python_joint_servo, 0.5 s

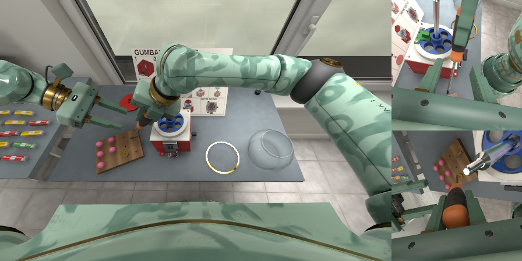R joints 89 9 -83 106 97 -73 -62, 390 152 231, 1 60 -80, -1 -80 -60, 29. L joints 105 82 -106 120 153 -63 123, 389 226 236, -2 -80 -60, -100 2 0, 46. Torso joints 278. Base. Head 0 60. Camera 158 0 556, 50 0 -86, -1 -100 0
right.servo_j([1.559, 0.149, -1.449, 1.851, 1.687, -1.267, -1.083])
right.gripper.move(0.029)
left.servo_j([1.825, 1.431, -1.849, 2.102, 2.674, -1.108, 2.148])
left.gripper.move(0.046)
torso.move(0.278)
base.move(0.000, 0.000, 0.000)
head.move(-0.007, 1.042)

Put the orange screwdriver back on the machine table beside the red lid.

right.servo_j([1.559, 0.149, -1.449, 1.852, 1.686, -1.267, -1.080])
right.gripper.move(0.019)
left.servo_j([1.780, 1.383, -1.864, 2.125, 2.604, -0.997, 2.132])
